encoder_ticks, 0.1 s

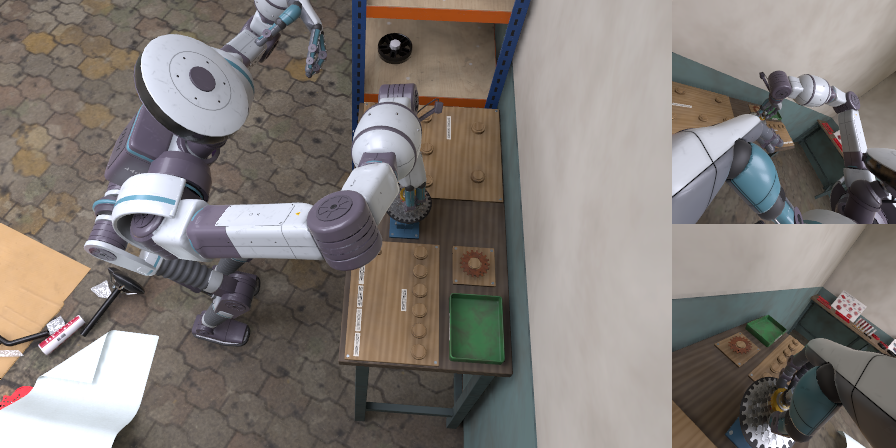R joints 156 12 -110 107 102 -106 161, 640 32 952, 1 0 -100, 26 -97 0, 38, tips 24 27 153, 34 84 155, 9 88 154. L joints 35 54 59 141 141 -87 73, 296 269 1151, -40 -86 -32, -92 35 19, 119, tips 21 14 152, 30 -130 154, 6 -130 154. Torso joints 275. Base. Camera 604 -827 2341, -9 47 -88, 99 14 -2
3817,2189,802,3264,3211,843,3879,38,24,27,153,34,84,155,9,88,154,2445,2667,2723,3657,3655,1053,2883,119,21,14,152,30,-130,154,6,-130,154,275,0,0,2048

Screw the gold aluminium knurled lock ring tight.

3818,2193,802,3273,3199,852,3852,41,23,26,153,34,85,155,9,90,154,2445,2668,2723,3656,3655,1054,2883,119,21,13,152,30,-130,154,6,-130,154,274,0,0,2048
